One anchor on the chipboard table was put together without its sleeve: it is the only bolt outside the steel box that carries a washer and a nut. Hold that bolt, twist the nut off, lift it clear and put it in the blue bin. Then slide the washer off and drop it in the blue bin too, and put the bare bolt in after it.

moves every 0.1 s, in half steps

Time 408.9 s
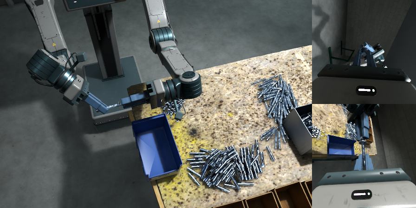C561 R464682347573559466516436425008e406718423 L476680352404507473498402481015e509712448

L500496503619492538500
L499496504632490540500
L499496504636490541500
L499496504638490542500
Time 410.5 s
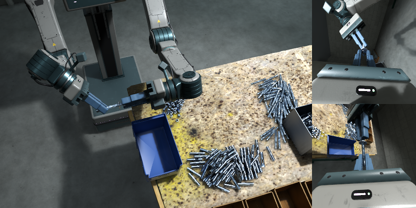C561 R464682347574558466516436425008e406718423 L476680352404507473504599512015e509711448

L500496503640490543500
L500496503640490543500
L500496503640490543500
L500496503640490543500
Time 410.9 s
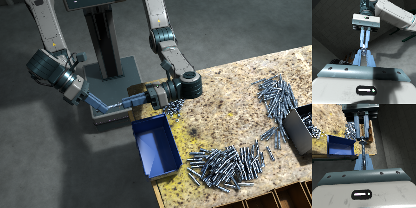C561 R464682347573559466516436425008e406718423 L477680352404507474481553583015e509711448

L499496504640488543500
L499496504641488542500
L498496503641488542500
L499496502634490541510
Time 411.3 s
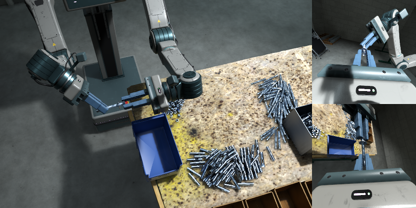C561 R464682347574559466516436425008e406718423 L477680352404507474473476593015e509711448

L499496502597492530508
L499498502556494519500
hold
L499498504508498503500
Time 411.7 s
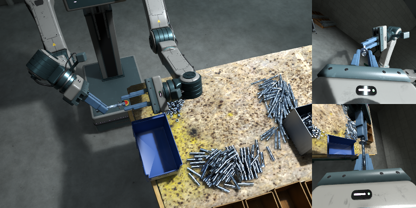C561 R464682347573559466516436425008e406718423 L477680352404507473474444579023e509711448

hold
L499496504
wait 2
L498496503458504486500
L498496503415506474500
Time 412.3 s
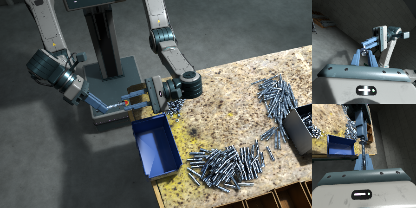C561 R464682347573559466517436425008e406718423 L477680352404507473474444579023e509712448

L498496503380508464500
L498498503366510459500
L499498504362510458500
L499498504360510457500
